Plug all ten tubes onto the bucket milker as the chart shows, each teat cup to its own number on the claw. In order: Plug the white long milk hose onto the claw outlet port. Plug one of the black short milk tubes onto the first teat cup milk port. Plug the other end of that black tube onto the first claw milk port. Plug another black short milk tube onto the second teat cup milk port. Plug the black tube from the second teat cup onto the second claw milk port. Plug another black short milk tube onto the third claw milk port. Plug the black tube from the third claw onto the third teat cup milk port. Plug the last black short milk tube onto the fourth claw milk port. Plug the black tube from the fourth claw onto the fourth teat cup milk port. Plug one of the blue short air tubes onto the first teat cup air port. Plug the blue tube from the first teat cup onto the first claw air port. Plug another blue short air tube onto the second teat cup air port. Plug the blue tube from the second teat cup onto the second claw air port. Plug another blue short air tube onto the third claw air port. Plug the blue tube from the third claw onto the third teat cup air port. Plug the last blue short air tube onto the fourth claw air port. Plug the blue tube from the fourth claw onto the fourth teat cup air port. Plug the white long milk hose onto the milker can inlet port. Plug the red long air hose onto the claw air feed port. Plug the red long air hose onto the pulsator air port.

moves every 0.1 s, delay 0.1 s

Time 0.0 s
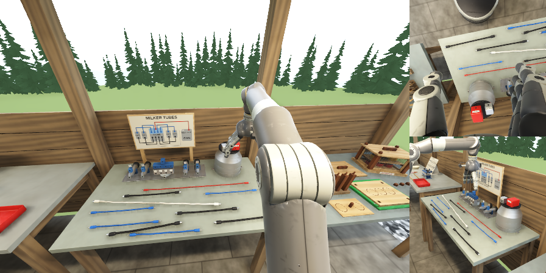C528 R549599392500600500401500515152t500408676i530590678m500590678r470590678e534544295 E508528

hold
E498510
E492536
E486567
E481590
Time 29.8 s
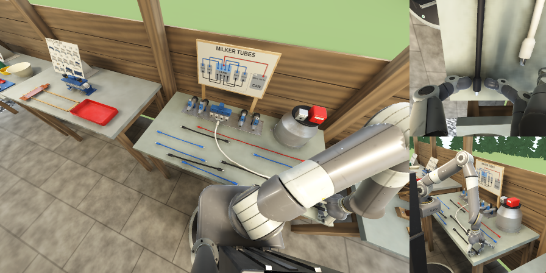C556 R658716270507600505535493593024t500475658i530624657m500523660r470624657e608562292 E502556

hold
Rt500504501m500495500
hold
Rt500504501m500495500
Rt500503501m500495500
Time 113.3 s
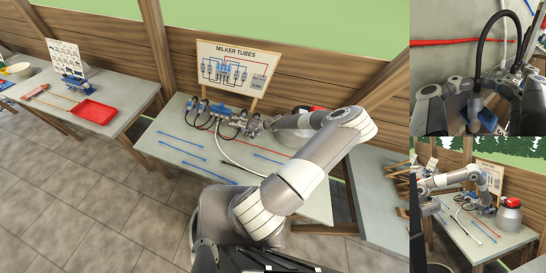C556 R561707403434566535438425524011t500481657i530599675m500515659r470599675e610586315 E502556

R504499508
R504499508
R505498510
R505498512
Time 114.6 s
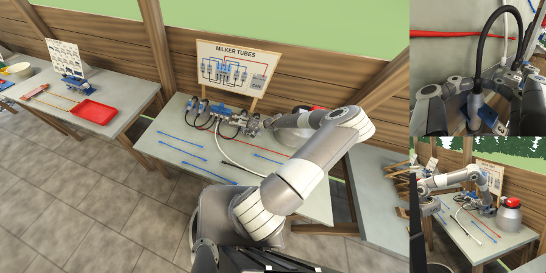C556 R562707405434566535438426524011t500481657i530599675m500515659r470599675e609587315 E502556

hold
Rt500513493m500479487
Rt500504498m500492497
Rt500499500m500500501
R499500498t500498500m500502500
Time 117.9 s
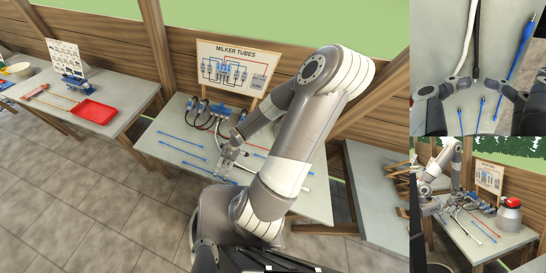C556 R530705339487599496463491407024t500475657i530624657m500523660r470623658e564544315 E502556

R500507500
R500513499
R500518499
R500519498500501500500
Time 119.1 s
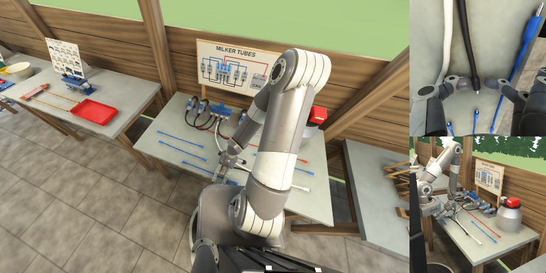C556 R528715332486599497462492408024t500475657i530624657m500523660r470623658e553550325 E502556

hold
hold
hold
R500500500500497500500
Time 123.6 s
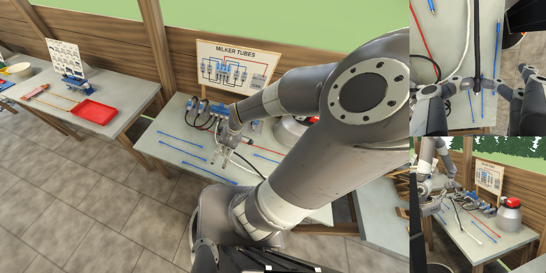C556 R527664339495600499449496414010t500481657i530595676m500515659r470606672e546524276 E502556

R493446520501529502500e453499467
R492451524501534505500e474501481
R491463527500537508500e494501496
R493477529498540510500e510500509
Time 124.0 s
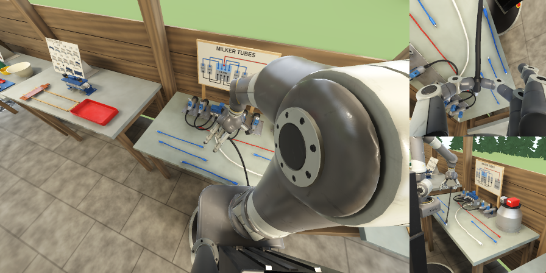C556 R524643348491599504417494445010t500481657i530595676m500515659r470606672e526523262 E502556

R492488529497540512500
R493496530497538515500
R495502533497536517500
R499510536497530519500
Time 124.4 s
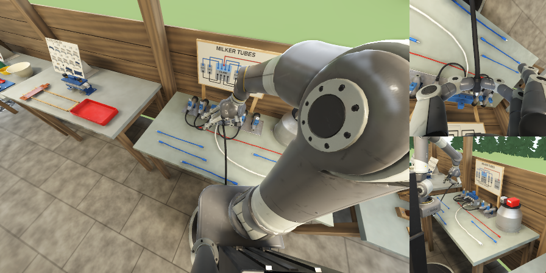C556 R520638361475596510403475501010t500481657i530595676m500515659r470606672e535522267 E502556

R504518538499522520500e553511537
R507523537500516520500e546516539
R508526533502510518500e547521537
R510529529505504515500
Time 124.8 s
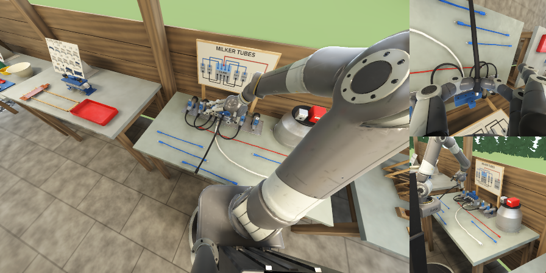C556 R521646377453586518420449531010t500481657i530595676m500515659r470606672e557527283 E502556

R513529528506501514500
R513531526506500513500
R511533525506500512500
R509535523506501511500
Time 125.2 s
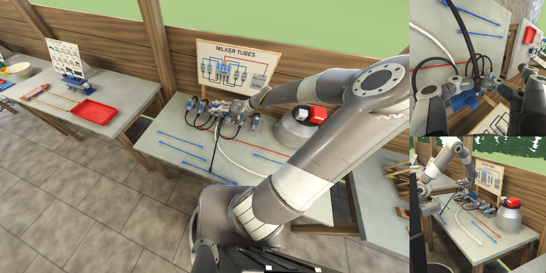C556 R525657388438575524431434528010t500481657i530595676m500515659r470606672e581541297 E502556

R509538522506501511500
R509542521505501510500
R509545521504501509500t500517490m500473483
R509548519505502507500
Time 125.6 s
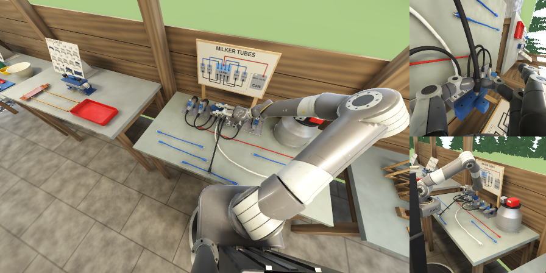C556 R529676399426560530445420523010t500481657i530595676m500515659r470606672e602565307 E502556

R509552517505504505500e525561512
R508546513505505502500e517550508
R505534509504504500500e512535502
R502519504502503499500
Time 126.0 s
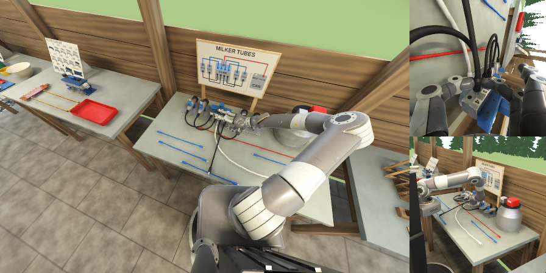C556 R533696406424553537451415520010t500481657i530595676m500515660r470606672e612590313 E502556

R501507501
hold
hold
hold
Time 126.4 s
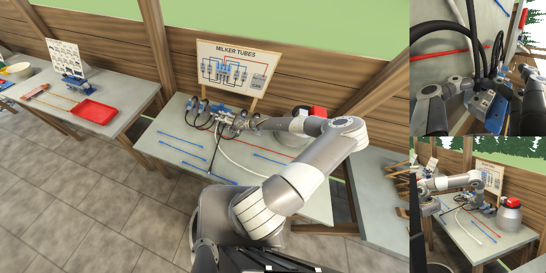C556 R534699407425553539451415520010t500482657i530595676m500515660r470606672e614596313 E502556

hold
hold
hold
hold
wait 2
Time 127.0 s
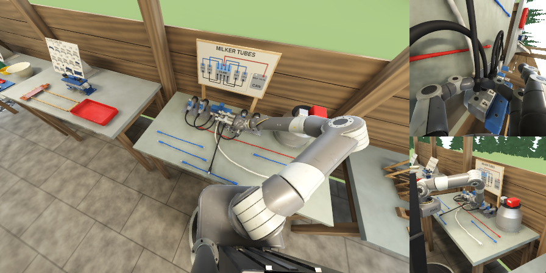C556 R534699407425553539451415520010t500482657i530595676m500515660r470606672e614595313 E502556

hold
R502500503500501500500
R503500507
R503499508
R502500506499500500500
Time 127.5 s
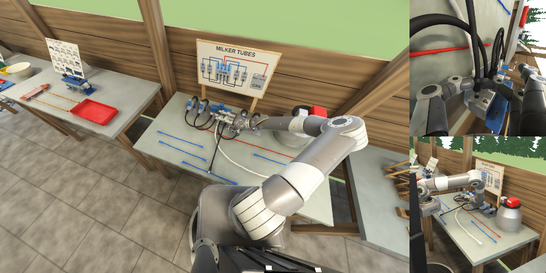C556 R534699409425553540451415520010t500482657i530595676m500515660r470606672e614596313 E502556

R502500505
R502500505
R503500505
R502500505
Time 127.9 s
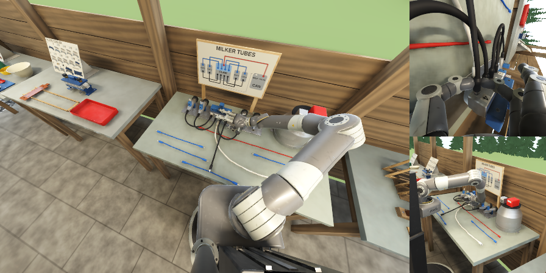C556 R535699411425553540451415521010t500482657i530595676m500515660r470606672e613596315 E502556

R503500506
R504499508
R504499509
R504498510
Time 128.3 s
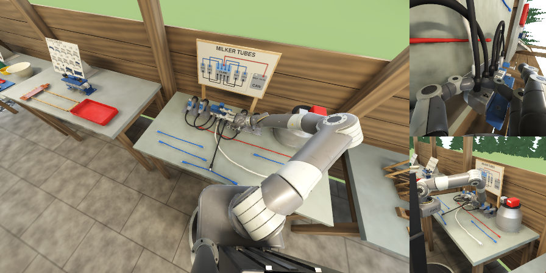C556 R536699413425553539451415521010t500482657i530595676m500515660r470606672e612596316 E502556

R505498511
R506498512
Rt500516490m500472481
hold
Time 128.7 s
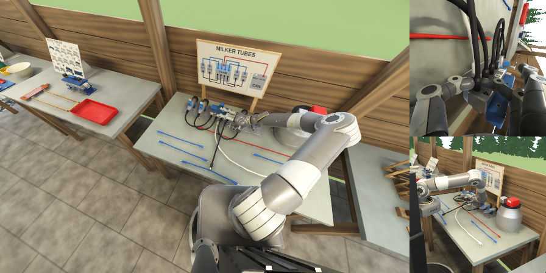C556 R537699415425553539451415521010t500481657i530595676m500514660r470606672e611596318 E502556

hold
R502499504
R500499500
R500499498
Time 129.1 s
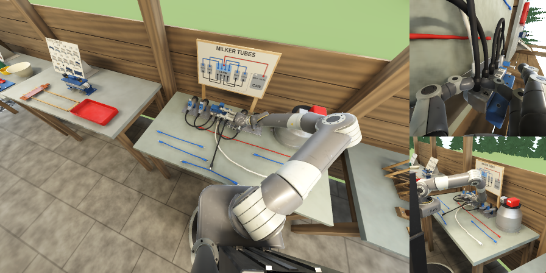C556 R537699414425553540451415521010t500481657i530595676m500514660r470606672e612596317 E502556

R499499497
R499500497500500500500
hold
hold
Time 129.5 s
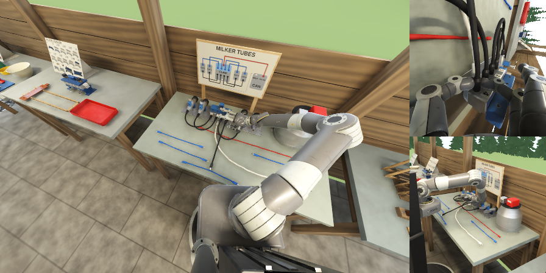C556 R536699414425553540451415521010t500481657i530595676m500514660r470606672e612596316 E502556

hold
Rt500509496m500485492r500501499
Rt500500501m500499500r500501500
Rt500498500m500501500r500501500
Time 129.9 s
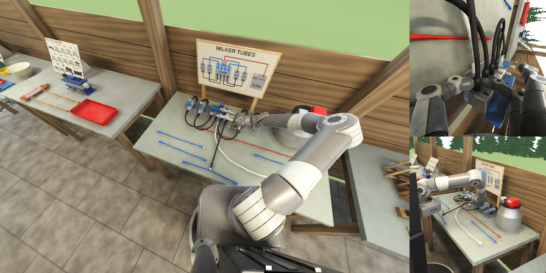C556 R536699414425553540451415521010t500481657i530595676m500515660r470604673e612596316 E502556

Rt500497499m500502499
Rt500497499m500502499
Rt500496500i500509496m500505500r500505497
R500500500t500496501i500517491m500505500r500512491
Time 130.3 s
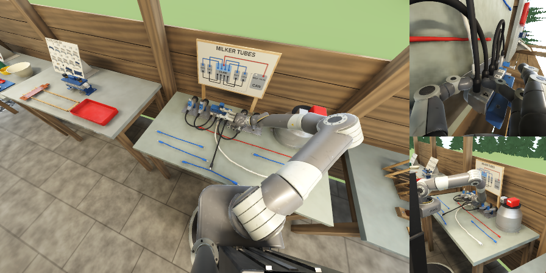C556 R536699413425553540451415521017t500478657i530595676m500518660r470605672e612596316 E502556

Rt500499501i500517490m500503500r500509494
Ri500516489r500513490
Ri500514490r500510492
R503497496i500511492
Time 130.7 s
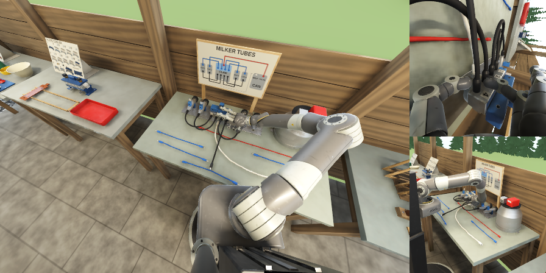C556 R536699413425553540451415521022t500476658i530616664m500521660r470619662e612596316 E502556

R508492490r500504497
R508485483495502497500i500502498
R502479477487506493500e486449490
R495476475483509491500t500499500i500502498m500502500e475439492
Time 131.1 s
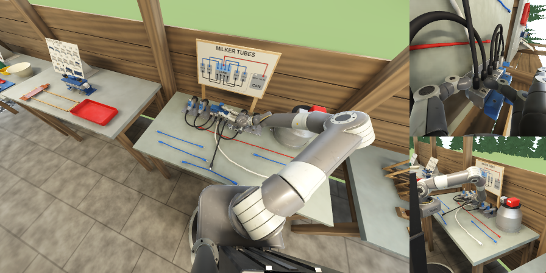C556 R539694408428558539449418527022t500476658i530623659m500521660r470623658e612590313 E502556

R492479474480512492500i500503497e464438496
R490484475478515493500e452440502
R488487476477518494500e443443504
R487491474476523496500e439450504
